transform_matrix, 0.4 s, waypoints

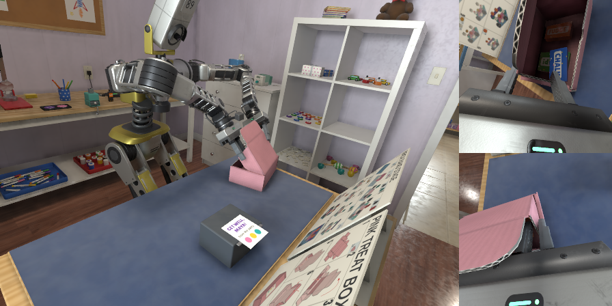R 488 -90 124, 66 0 -75, -5 -100 -4, 13. L 499 97 127, 56 -54 -63, -75 0 -66, 57. Base. Camera 737 -869 494, -33 85 -41, 91 41 11
right matrix: 0.751 -0.054 0.658 0.488 -0.069 -0.998 -0.003 -0.090 0.656 -0.044 -0.753 0.124; gripper: 0.013
left matrix: -0.359 -0.750 0.555 0.499 -0.839 -0.002 -0.545 0.097 0.410 -0.661 -0.629 0.127; gripper: 0.057
base: 0.000 0.000 0.000

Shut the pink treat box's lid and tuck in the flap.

right matrix: 0.752 -0.054 0.657 0.456 -0.070 -0.998 -0.001 -0.093 0.656 -0.045 -0.754 0.154
left matrix: -0.354 -0.757 0.549 0.498 -0.840 -0.001 -0.543 0.097 0.412 -0.653 -0.635 0.125; gripper: 0.056
